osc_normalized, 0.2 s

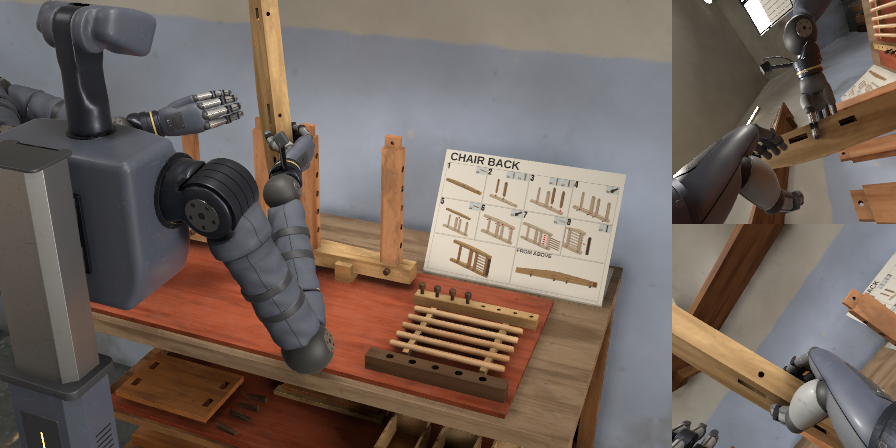R 523 -95 394, 54 83 13, 83 -55 9, 31, tips 14 23 124, 19 69 125, 4 69 125, -13 69 122, -28 68 109. L 470 5 435, 96 -29 -3, 27 91 -33, 62, tips 15 -8 125, 21 -85 126, 4 -85 126, -13 -85 122, -27 -87 109. Base. Camera -985 -917 1000, 82 38 -43, 41 -91 -1

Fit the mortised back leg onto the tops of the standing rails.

[0.011, 0.012, 0.003, -0.069, -0.070, -0.211, 0.67, 0.000, 0.000, 0.000, 0.000, 0.000, 0.000, 0.000, 0.000, 0.000, 0.000, 0.000, 0.000, 0.000, 0.000, 0.000, 0.011, 0.132, -0.007, -0.172, 0.021, 0.033, -0.18, 0.000, -0.024, 0.005, 0.000, 0.019, 0.000, 0.000, 0.020, 0.000, 0.000, 0.000, 0.000, 0.000, 0.000, 0.000, 0.000, 0.000, 0.000]
